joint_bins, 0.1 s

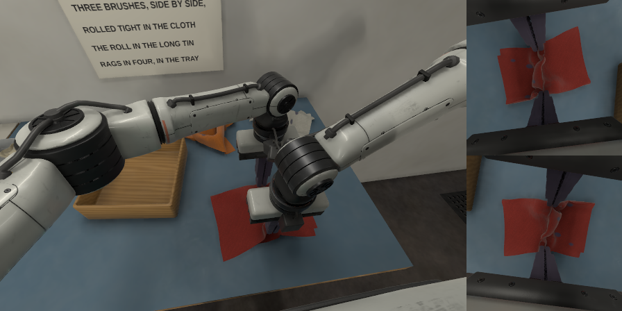R joints 107 33 -124 135 78 -64 104, 310 -133 50, 8 0 -100, -4 -100 0, 2. L joints 81 -15 -92 58 84 -87 -109, 434 -140 54, -3 0 -100, 4 100 0, 2. Torso joints 376. Base. Head -10 50. Camera 146 -13 521, 63 -11 -77, -18 -98 0

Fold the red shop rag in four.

130 126 129 129 127 126 130 6 129 128 130 127 130 125 128 6 128 128 128 128 128 128
